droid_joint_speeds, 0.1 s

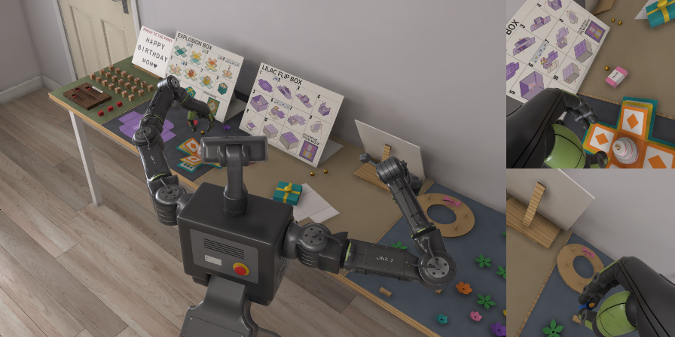R joints 104 89 -72 129 73 -96 60, 377 -400 214, 6 -3 -100, 90 -43 7, 4, tips 15 36 124, 24 53 125, 6 57 125, -10 43 56, -22 42 51. L joints 92 46 -76 36 113 -86 -67, 599 407 133, 1 -1 -100, -52 85 -1, 38, tips 15 -20 124, 24 -73 125, 6 -74 125, -10 -40 66, -21 -39 59. Torso joints 287. Base. Camera -935 -443 1340, 72 29 -63, 37 -93 -1

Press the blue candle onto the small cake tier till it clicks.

[0.00, -0.02, 0.01, 0.01, 0.00, -0.02, 0.02, 1.00, 0.000, 0.000, 0.000, -0.005, 0.009, 0.010, 0.000, 0.000, 0.000, 0.000, 0.000, 0.000, 0.000, 0.000, 0.000, 0.00, -0.01, 0.00, -0.03, 0.00, -0.01, -0.02, 0.60, 0.000, 0.000, 0.000, 0.000, 0.000, 0.000, 0.000, 0.000, 0.000, 0.000, 0.000, 0.000, 0.000, 0.000, 0.000, 0.000, 0.000, 0.015, 0.00]
